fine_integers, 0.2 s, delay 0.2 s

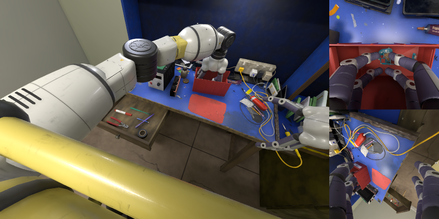R 636 -351 870, 50 39 -78, -82 -7 -56, 202, tips 30 -117 235, 29 117 235, -29 117 235, -29 -117 235. L 933 -31 792, 10 1 -99, 8 -100 0, 27, tips 30 26 234, 29 -27 234, -29 -16 231, -29 16 231. Camera 143 25 1402, 59 21 -78, 33 -94 0
63556,-35130,87032,-19029,15722,-1951,20170,2985,-11680,23496,2948,11653,23465,-2948,11652,23466,-2948,-11652,23466,93279,-3143,79242,-31328,-1266,-1596,2723,2954,2612,23422,2948,-2670,23422,-2948,-1623,23086,-2948,1577,23089

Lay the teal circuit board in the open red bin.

63560,-35122,87035,-19029,15720,-1950,20170,2987,-11652,23471,2948,11634,23473,-2948,11634,23473,-2948,-11634,23473,93279,-3158,79247,-31326,-1262,-1606,2400,2954,2712,23422,2948,-2670,23322,-2948,-2723,23386,-2948,2677,23389
